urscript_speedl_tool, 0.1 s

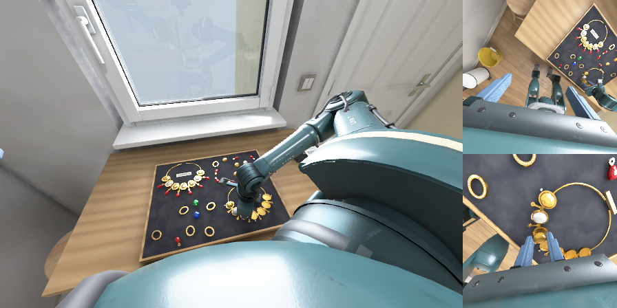R 50 548 263, 0 100 1, 22 -1 98, 27. L -344 128 100, 0 100 0, 77 0 64, 110. Base. Head -39 44. Camera 1404, 0 69 72, 100 0 0

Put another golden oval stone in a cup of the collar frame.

speedl(in_tool([0.000, 0.004, 0.035, 0.00, 0.00, 0.00]), a=5) # right
rq_move(207) # right
speedl(in_tool([0.000, 0.000, 0.000, 0.00, 0.00, 0.00]), a=5) # left
rq_move(0) # left
set_base([0.000, 0.000, 0.00])
set_head([0.00, 0.00])
